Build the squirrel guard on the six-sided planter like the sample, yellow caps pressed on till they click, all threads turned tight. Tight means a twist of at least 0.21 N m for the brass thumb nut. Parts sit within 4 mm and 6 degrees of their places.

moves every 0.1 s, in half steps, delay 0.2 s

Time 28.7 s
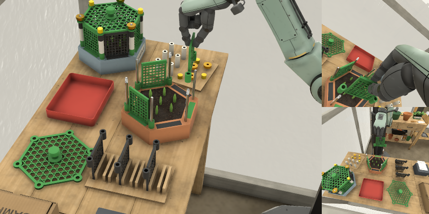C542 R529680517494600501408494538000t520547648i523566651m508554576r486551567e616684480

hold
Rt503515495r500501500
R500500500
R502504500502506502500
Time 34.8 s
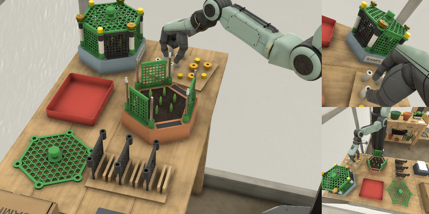C542 R517736579489599496427495568013t520534649i521579650m508552589r486549579e606679499

R500530498500502502500
R500518500
R500506500500500500500
hold
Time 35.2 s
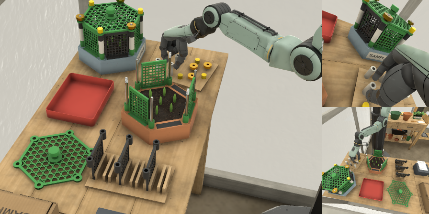C542 R517743578489599496428495569013t520534649i521579650m508552589r486549579e606679499

hold
Rt500504500i500497500
Rt500505500i500495500
Rt500505500
Rt500504500i500495500
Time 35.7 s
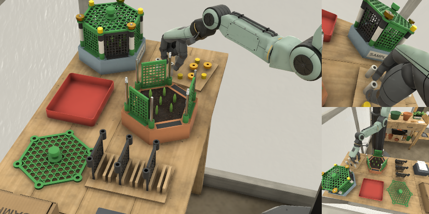C542 R517744578489599496428495569012t520534649i521579650m508552589r486549579e605679499

Rt500504500i501495500
Rt500504500i501495500
Rt500502499i500497499
Rt501507497i501493497m500500498r500500498
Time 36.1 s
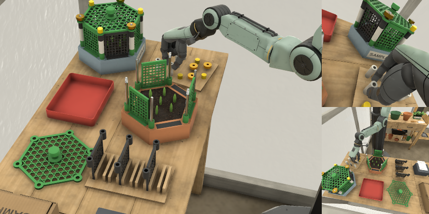C542 R517744578489599496428495569004t520539649i521573650m508552589r486549579e605679499

Rt501512496i501489496m500499496r500500496
Ri502489496
R500484500m500500496r500500497
R500456498m500500496r500500497
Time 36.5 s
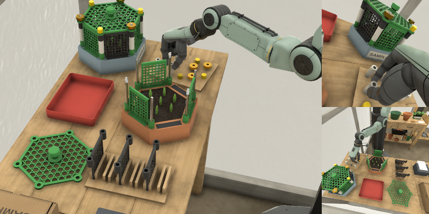C542 R517744578489599496428495569002t520540648i521571650m508552587r486549577e605679499

R494424491t502512497m500500496r500500497
R482400477i501490497m500500496r500501497
R466394457500502500500m500500496r500501497
R454402441
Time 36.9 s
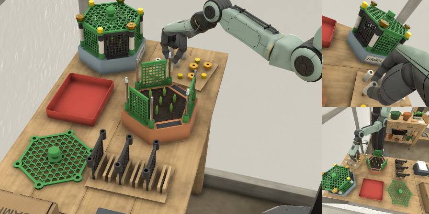C542 R517734577489599496428494569002t519540648i522571649m508551582r486549573e606679498

R441416429m500501497r500501497
R434426420498502498500
R431434416
R431436414m500502498r500501499
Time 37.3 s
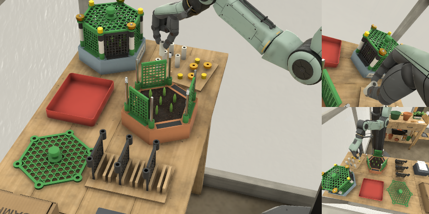C542 R507713565488599497429494570002t519541648i521572650m509552578r486550570e602679495

R441452425
R457476446500500500500
R474498468
hold
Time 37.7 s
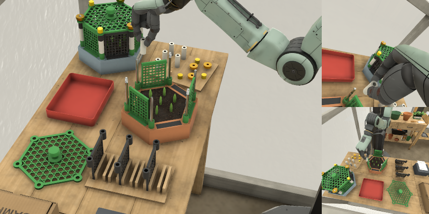C542 R493699547489599497429494571003t519541648i521572650m509554576r486551568e593677492

R498500498498500500500
hold
hold
R500508500
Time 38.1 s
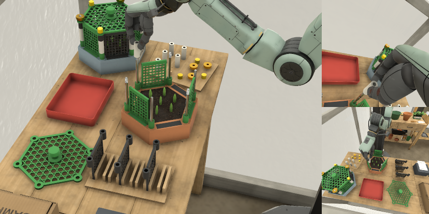C542 R489699543489599496430495571003t519541648i521572650m509555575r486551568e591676491

R502516500498500498500
R502522500
R500520500t503511497
R500514500
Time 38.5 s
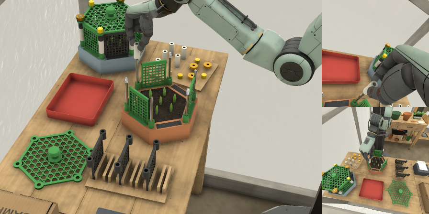C542 R489701543490599495430496571003t519541648i521572650m509555575r486551568e592676491

hold
hold
hold
R500514500
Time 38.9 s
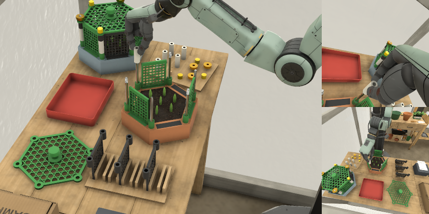C542 R489704543490599495430496571003t520541648i521572650m509555575r486551568e592677491

R500532498
R500548498
R500556500
R502560500
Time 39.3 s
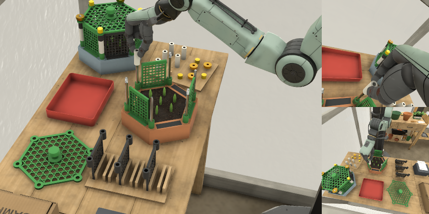C542 R489707543490599495430496571003t520541648i521572650m509555575r486551568e593677490

R502558500
R500544500
R500530500
hold
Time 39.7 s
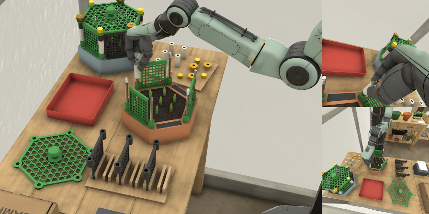C542 R489720543490599495429497571003t520541648i521572650m509555575r486551568e595678489

R502504500
hold
hold
R500500500t501509498i501492498
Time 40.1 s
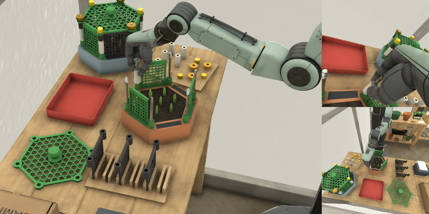C542 R489724543490599495430496571003t520541648i521572650m509555575r486551568e596679489

Rt500503499i500497499
Rt500499500i500500499
R500494498i500501500
R500470498t500499500
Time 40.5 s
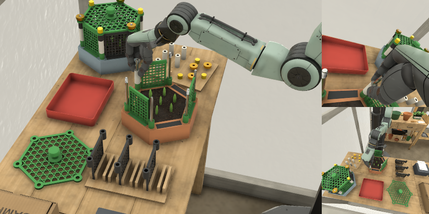C542 R489724543490599495430496571004t520540649i521572650m509555575r486551568e596679489

R501446506i500501500
R512434533500506500500t501497500i500502500
R526442560500510500500t500495500i499505500m500498503r500499503
R537478587500512500500t500495500i499504500m500500505r500498507
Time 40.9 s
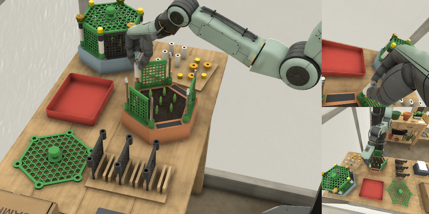C542 R490716544490599495430496571006t520539649i521574650m509555575r486551568e595678489

R542520605500512500500m500499505r500497508
R544544608502512500500t500499500i500501500m499499509r500499507
R541550603502512500500m499500505r500499505
R537566591502514502500m499501505r500500503
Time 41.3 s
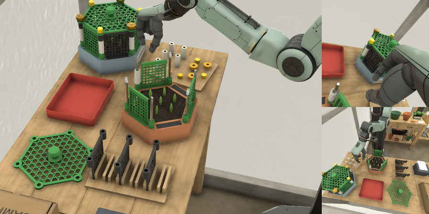C542 R498714564489599496437496577013t520534649i520578650m509553580r486549575e595677496

R531580574502514502500m500500503
R519578543502510500500m500500503r500500501
R507564517m500500502
R500538502m500500502
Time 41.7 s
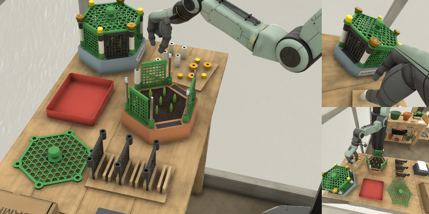C542 R506730583489599497444496583013t520534649i521579650m508553587r486548579e596675503

R500512498502502502500
hold
hold
R502514500
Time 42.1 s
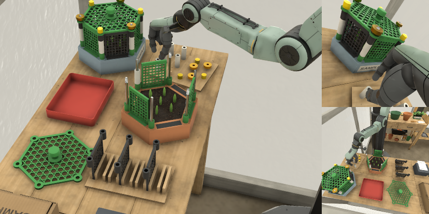C542 R506736584488599498446495584013t520534649i521579650m508552589r486548580e596675504

R504528499
R502532498502500500500
R500530498
R500518500
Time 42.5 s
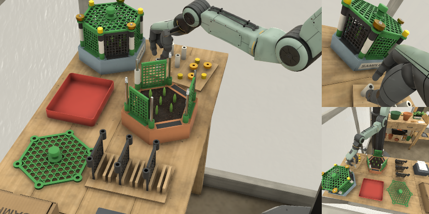C542 R506740584488599499446495584013t520534649i521579650m508552589r486548580e596675503

hold
hold
hold
Rt500503500i500497500
Rt500505500i500496500
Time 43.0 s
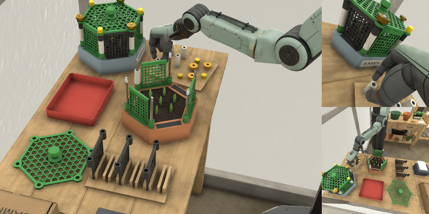C542 R506744584488599499446494584013t520534649i521579650m508552589r486548580e595675504

Ri500496500
Rt500504500i501495500
Rt500504500i501495500
Rt500504500i501495500
Rt500502499i500498499
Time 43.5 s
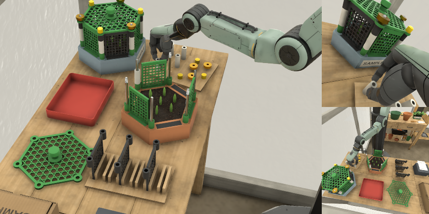C542 R506744584488599499446494584006t520539649i521574650m508553589r486548580e595675504

Rt500506498i500494498m500500498r500500498
Rt500511496i501490496m500500496r500500496
Rt501512496i502489496
R500486500500498500500i502488497m500500496r500500496
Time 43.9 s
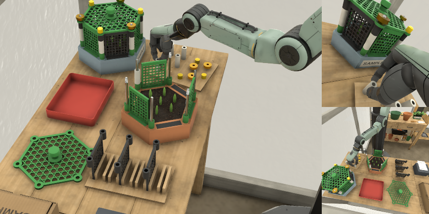C542 R506743584488599499446494584004t520540649i521572650m508553589r486548579e595675504

R500462500500496500500i502489497m500500496r500500497
R499434494500486500500t501511497m500500496r500500497
R495406485500470498500m500500496r500501497
R489396469500460498500
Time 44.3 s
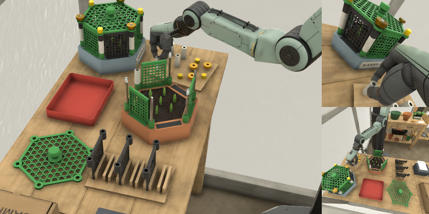C542 R506740584488599499445494583002t520541648i522571650m508553584r487548574e596675503

R480398451498458500500m500500496r500501497
R473410434498456500500
R468422420498456500500m500500497r500501497
R465432411498456500500m500501498
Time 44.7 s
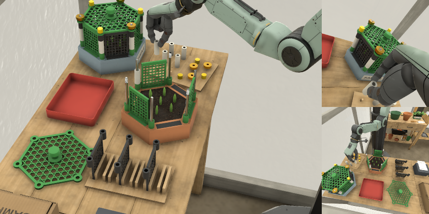C542 R504719577489599497425494566002t520541648i522571650m508553579r486549571e597675503

R462440405498456500500
R462446403498456498500t502511497r500502499
R461452399498456498500
R461454397498456500500
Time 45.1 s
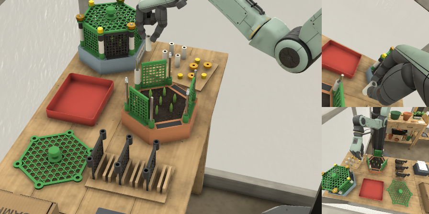C542 R497703558491599494408494538003t520541648i522571650m508554576r486550568e594675502

R461452399498456500500
R461462399498456500500
R461484397498456498500
R468510418498462498500
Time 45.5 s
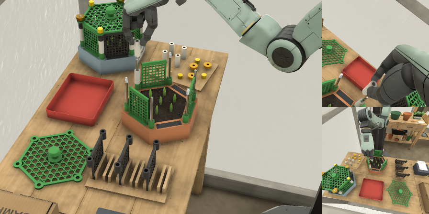C542 R489692535494599491400494505003t520541648i522571650m508554576r486552567e588673500

R483536456498472500500
R493538483496484501500
R499520496498494500500
hold
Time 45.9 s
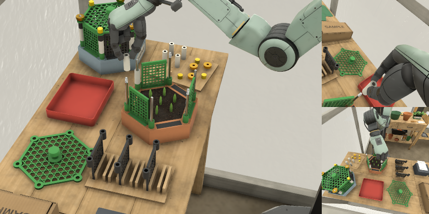C542 R482694518498599490403495477003t520541648i522571650m508554576r486552567e582670498

hold
hold
R500506500499500504500
R502514502499500506500
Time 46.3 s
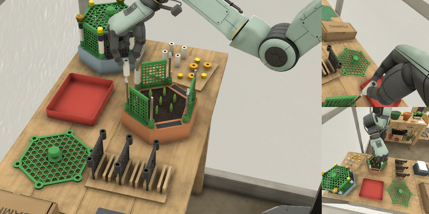C542 R482697518498599489403495475003t520541648i522571650m508554576r486552567e582671498

R502520502499500504500
R500520500
R500514500
hold
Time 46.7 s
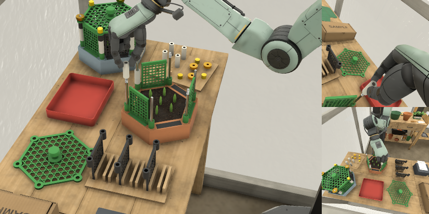C542 R482699518495599488404492475003t520541648i522571650m508554576r486552567e584672497

hold
hold
hold
R502516498
R502536498
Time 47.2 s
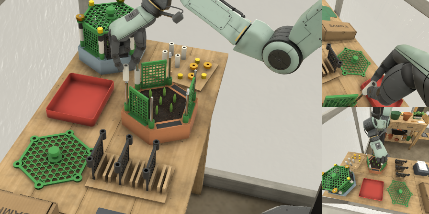C542 R482701518495599488404492475003t520541648i522571650m508554576r486552567e585672497

R502552500
R500562500
R500568500
R500564500
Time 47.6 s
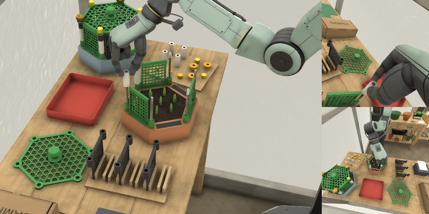C542 R482708518495599488404492475003t520541648i522571650m508554576r486552567e586673496

R500550500
R500534500
R502516500
R502504500
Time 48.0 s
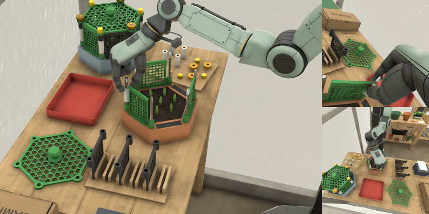C542 R482722518495599488404492475003t520541648i522571650m508554576r486552567e588674495

hold
hold
Rt501505499i501494498
R500500500t500499500i500499500
Ri500501500
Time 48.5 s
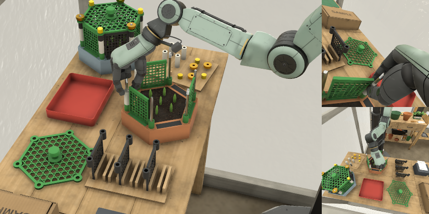C542 R482724518495599488404492475003t520541648i522571650m508554576r486552567e588674495

R500494500
R500472500t500500499i500501500
R500446502500502500500t500499500i500501500
R506418509500514500500t500495500i499505500m500500501r500500501
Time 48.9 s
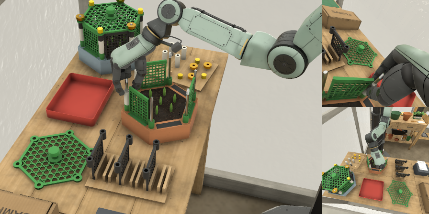C542 R482724518495599488404492475005t520539648i522573650m508554576r486552567e588674495

R514402522500526498500i499505500m500501504r500498505
R531416550500532498500m500499508r500499506
R545444576500534498500m500499505r500499506
R554478594500534498500m500499507r500499506
